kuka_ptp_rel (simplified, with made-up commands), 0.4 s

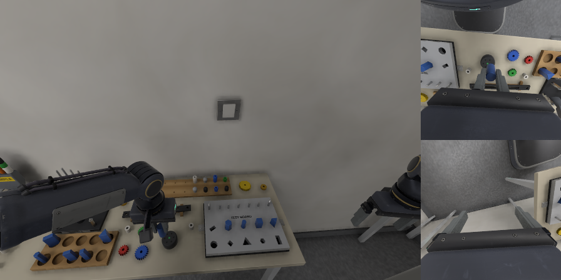R joints 20 1 -30 97 -13 67 -35, 268 -526 153, 0 0 -100, 19 98 0, 110. L joints -6 11 24 120 -25 63 42, 326 118 130, 0 1 -100, 3 100 1, 21. Torso joints 410. Base. Camera 58 -9 658, 79 -7 -60, -9 -100 0

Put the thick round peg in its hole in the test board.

R: PTP_REL {A1 0.01, A2 0.03, A3 -0.01, A4 0.05, A5 0.01, A6 -0.08, A7 -0.01}
L: PTP_REL {A1 -12.04, A2 13.11, A3 6.23, A4 -6.66, A5 -3.70, A6 1.54, A7 20.36}
L: GRIP(0.0)
